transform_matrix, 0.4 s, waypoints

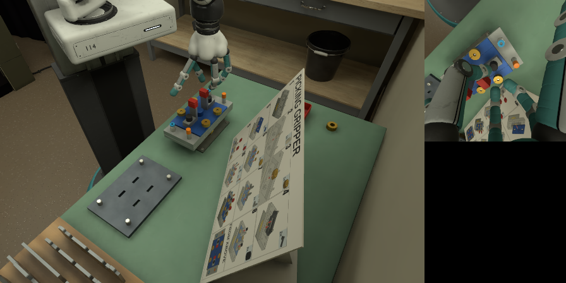R 364 193 151, 0 0 -100, 94 35 0, 29, tips 0 -22 146, 112 -36 130, 13 18 146, -13 18 146, -111 -36 131. Base. Camera 938 -186 636, -57 38 -73, 57 82 -2
matrix: -0.346 0.938 -0.003 0.364 0.938 0.346 -0.003 0.193 -0.002 -0.004 -1.000 0.151; gripper: 0.029; thumb: 0.000 -0.022 0.146; index: 0.112 -0.036 0.130; middle: 0.013 0.018 0.146; ring: -0.013 0.018 0.146; little: -0.111 -0.036 0.131
base: 0.000 0.000 0.000

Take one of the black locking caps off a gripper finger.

matrix: -0.338 0.941 0.004 0.365 0.941 0.338 -0.003 0.192 -0.005 0.003 -1.000 0.126; thumb: 0.000 -0.023 0.146; middle: 0.013 0.019 0.146; ring: -0.013 0.018 0.147; little: -0.114 -0.037 0.128
